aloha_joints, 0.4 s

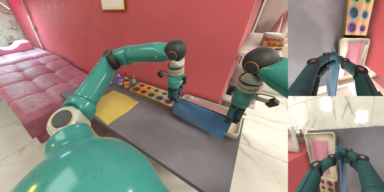R joints 136 77 -64 112 100 -101 -113, 517 -187 158, 28 0 -96, -96 0 -28, 0, tips 0 4 143, 12 13 148, -12 23 144. L joints 143 53 -68 104 -81 101 83, 502 37 156, 27 -1 -96, 96 -1 27, 0, tips 0 10 147, 12 -5 147, -12 -6 148. Torso joints 252. Base. Camera 15 -157 503, 65 52 -55, 61 -79 -2
[2.489, 0.928, -1.195, 1.814, -1.408, 1.754, 1.453, 0.00, 0.000, 0.010, 0.147, 0.012, -0.005, 0.147, -0.012, -0.006, 0.148, 2.368, 1.342, -1.120, 1.948, 1.751, -1.764, -1.970, 0.00, 0.000, 0.004, 0.143, 0.012, 0.013, 0.148, -0.012, 0.023, 0.144, 0.252, 0.000, 0.000, 0.000]

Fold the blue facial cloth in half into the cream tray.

[2.443, 0.908, -1.227, 1.736, -1.480, 1.718, 1.377, 0.00, 0.000, -0.007, 0.139, 0.012, 0.006, 0.142, -0.012, 0.007, 0.142, 2.342, 1.306, -1.174, 1.866, 1.689, -1.708, -2.035, 0.00, 0.000, 0.012, 0.139, 0.012, -0.002, 0.142, -0.012, 0.023, 0.144, 0.252, 0.000, 0.000, 0.000]
